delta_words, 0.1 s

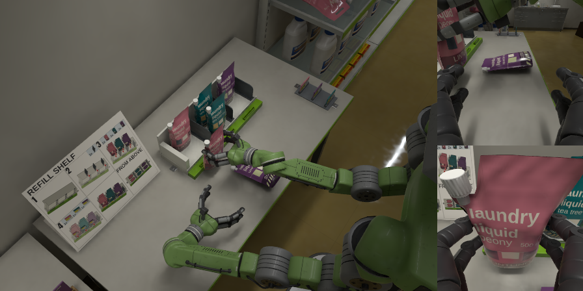R -19 1224 832, -77 36 52, 56 0 83, 76, tips 18 -49 146, 18 43 147, -18 45 147, -18 -45 147. L 14 1278 633, 59 21 78, 80 0 -60, 124, tips 18 70 146, 18 -70 146, -18 -70 146, -18 70 147. Base. Camera 2195, 0 83 56, 100 0 0

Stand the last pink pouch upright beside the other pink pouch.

R left 32 down 3 away 25 cw 3 close 15t500503500i500495500m500495500r500506499 L right 0i500499500m500500500r500500500 B500500500
